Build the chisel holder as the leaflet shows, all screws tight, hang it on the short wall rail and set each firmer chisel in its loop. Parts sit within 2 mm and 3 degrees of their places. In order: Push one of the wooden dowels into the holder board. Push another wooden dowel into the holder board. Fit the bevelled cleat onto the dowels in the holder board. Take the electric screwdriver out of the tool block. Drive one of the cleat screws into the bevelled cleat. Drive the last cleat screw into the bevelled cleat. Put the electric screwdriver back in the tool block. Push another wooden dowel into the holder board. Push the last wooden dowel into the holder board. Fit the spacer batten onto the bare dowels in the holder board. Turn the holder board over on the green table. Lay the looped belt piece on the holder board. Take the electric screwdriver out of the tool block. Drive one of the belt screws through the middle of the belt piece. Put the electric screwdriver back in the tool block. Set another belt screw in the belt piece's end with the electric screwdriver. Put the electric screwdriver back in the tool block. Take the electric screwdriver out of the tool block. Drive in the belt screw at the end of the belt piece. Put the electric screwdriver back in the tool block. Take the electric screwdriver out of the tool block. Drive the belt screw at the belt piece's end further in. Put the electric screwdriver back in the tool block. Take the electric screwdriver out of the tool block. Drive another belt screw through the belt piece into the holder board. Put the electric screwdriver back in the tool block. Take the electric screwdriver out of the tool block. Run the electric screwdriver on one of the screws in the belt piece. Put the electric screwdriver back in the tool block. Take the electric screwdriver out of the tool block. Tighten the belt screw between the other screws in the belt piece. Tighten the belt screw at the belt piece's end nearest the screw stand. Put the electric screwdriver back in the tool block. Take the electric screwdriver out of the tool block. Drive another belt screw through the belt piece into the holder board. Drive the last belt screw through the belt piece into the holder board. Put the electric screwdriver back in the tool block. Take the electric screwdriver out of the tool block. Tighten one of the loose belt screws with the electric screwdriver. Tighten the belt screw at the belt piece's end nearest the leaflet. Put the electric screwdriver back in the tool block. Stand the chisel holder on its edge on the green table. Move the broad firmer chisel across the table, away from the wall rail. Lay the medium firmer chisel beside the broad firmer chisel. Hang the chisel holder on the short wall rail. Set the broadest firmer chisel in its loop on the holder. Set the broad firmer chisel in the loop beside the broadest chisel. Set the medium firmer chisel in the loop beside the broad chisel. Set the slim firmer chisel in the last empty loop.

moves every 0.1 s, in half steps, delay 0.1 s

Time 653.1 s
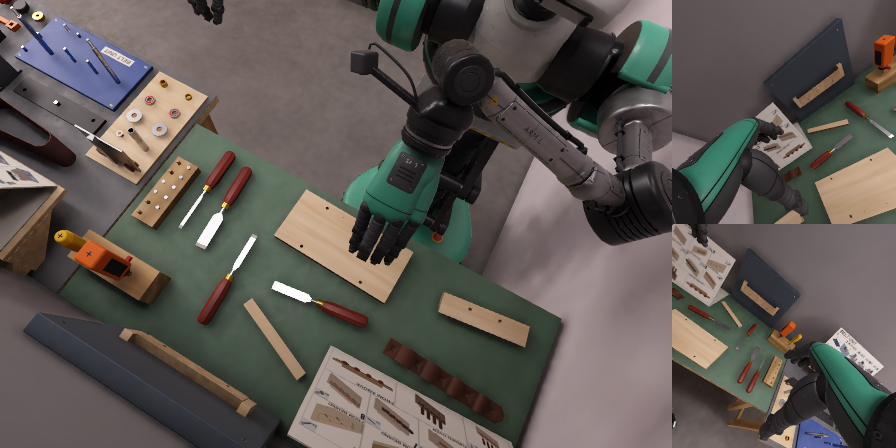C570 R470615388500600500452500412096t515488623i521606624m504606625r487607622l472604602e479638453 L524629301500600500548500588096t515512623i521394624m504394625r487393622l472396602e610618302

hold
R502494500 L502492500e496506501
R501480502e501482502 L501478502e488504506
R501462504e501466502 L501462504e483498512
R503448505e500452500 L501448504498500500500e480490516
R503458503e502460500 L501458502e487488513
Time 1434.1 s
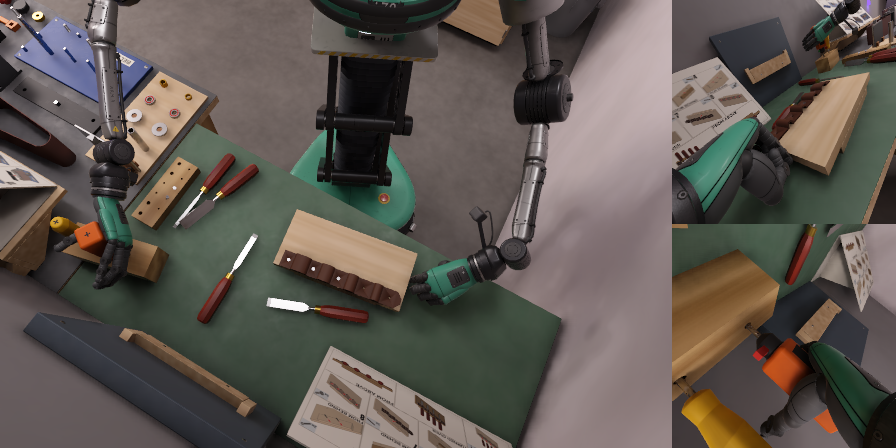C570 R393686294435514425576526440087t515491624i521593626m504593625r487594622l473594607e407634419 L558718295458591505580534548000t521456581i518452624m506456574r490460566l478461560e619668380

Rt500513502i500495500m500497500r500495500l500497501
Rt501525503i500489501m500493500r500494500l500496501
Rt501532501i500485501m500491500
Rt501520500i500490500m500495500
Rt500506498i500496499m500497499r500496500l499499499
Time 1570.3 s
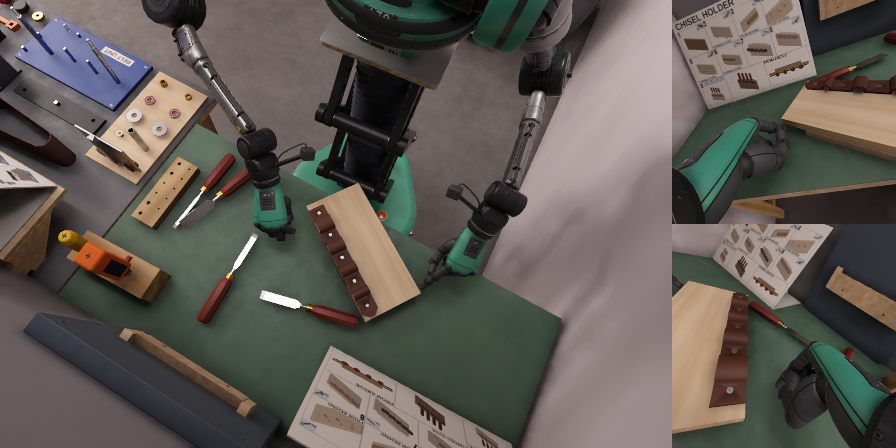C570 R487718324526596490497490401000t521544580i517548624m506543574r490540566l478539560e429653422 L570720306467594503526506596000t533422595i528394624m505460564r490463559l478463555e628676404

R490500483 L501500513
R492500482 L501500513
R490500481e501492486 L502500511
R492498482e501492486 L501500513
R492498482e501494486 L501500513
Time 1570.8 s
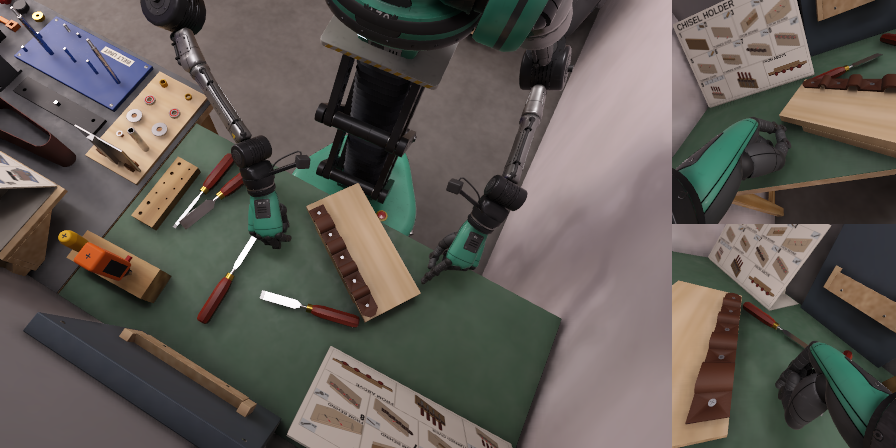C570 R484718319526596490497490401000t521544580i517548624m506543574r490540566l478539560e429653419 L571720309467594502525506596000t533422595i528394624m505460564r490463559l478463555e629675407

R494500482 L501500513
R493500486 L500498510
R496498491 L500500508
R497498497 L503500503
R495498503 L507500497
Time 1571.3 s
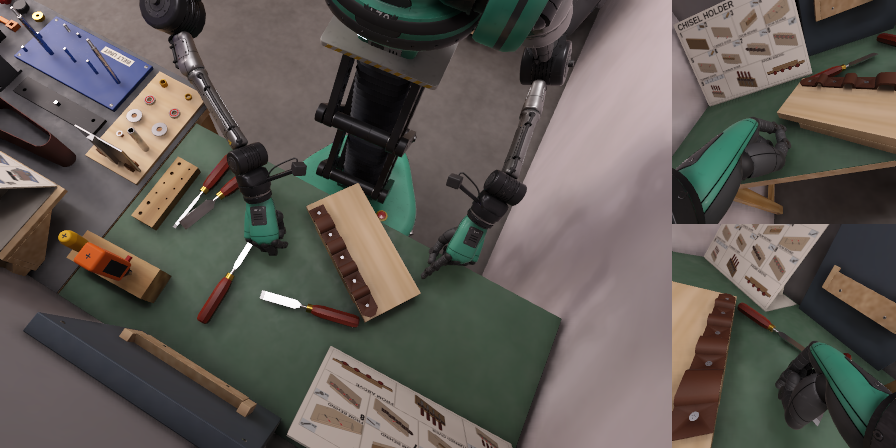C570 R483718316526596490497490401000t521544580i517548624m506543574r490540566l478539560e429652416 L571720312467594503525506597000t533422595i528394624m505460564r490463559l478463555e629674410

R492500506 L508498494
R490500508 L508498492
R492500506 L508500494
hold
hold
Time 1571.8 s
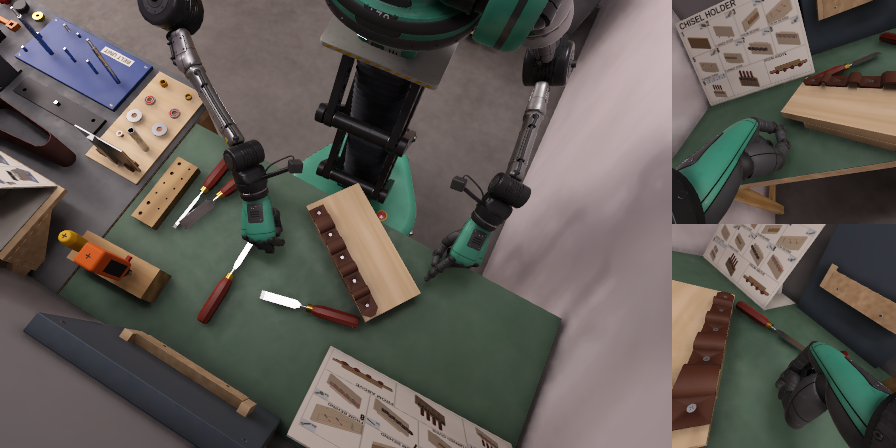C570 R481718317526596490496490401000t521544580i517548624m506543574r490540566l478539560e429651418 L573720310467594503526506596000t533422595i528394624m505460564r490463559l478463555e630674409

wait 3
R501454504500504500500 L499454498
R504414509500508498500 L496416493500504502500
R510422519503520497500 L482426471501518502500
R518462529508532494500e497502512 L467462445503530503500
R519490531508538492500 L459488429503536505500
